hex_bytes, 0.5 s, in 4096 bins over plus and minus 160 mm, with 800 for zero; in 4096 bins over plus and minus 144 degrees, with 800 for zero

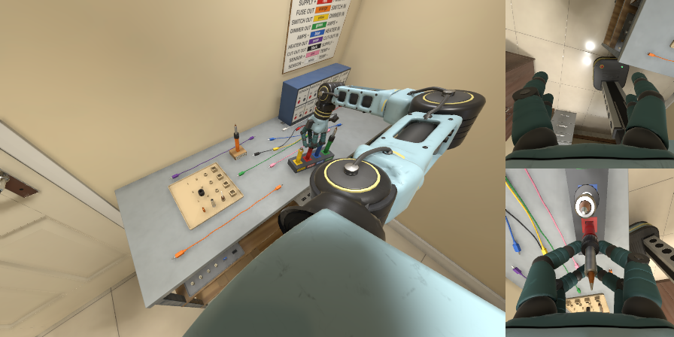R 244 486 552, -9 100 -4, 37 0 -93, 16, tips 19 -16 130, 19 17 131, -19 5 126, -19 -5 126. L -433 291 -79, 0 100 0, 62 0 78, 112, tips 19 66 131, 19 -66 131, -19 -66 131, -19 66 131. Base. Head -52 50. Camera 619, 0 76 65, 100 0 0

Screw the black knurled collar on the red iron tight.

84C74D7FD844801ABFFCE8007C582380084F8418008428368007B883A800800800800800800000800800800800800800800800800800800800800800800800800
